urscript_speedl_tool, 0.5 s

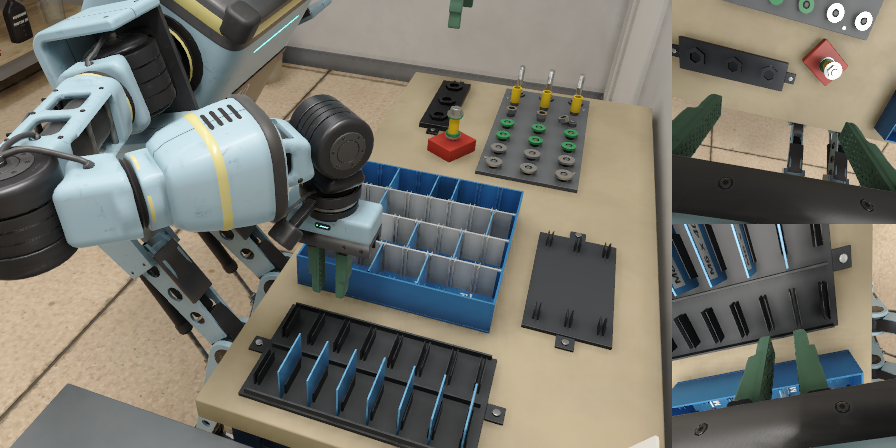R -5 537 593, 0 100 1, -94 -1 35, 20. L 229 386 1161, -1 100 0, -34 0 -94, 110. Base. Camera 631, 0 60 80, 100 0 0

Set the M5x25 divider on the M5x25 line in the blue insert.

speedl(in_tool([0.166, 0.032, 0.031, 0.00, 0.00, 0.00]), a=5) # right
rq_move(209) # right
speedl(in_tool([0.000, 0.000, 0.000, 0.00, 0.00, 0.00]), a=5) # left
rq_move(0) # left
set_base([0.000, 0.000, 0.000])
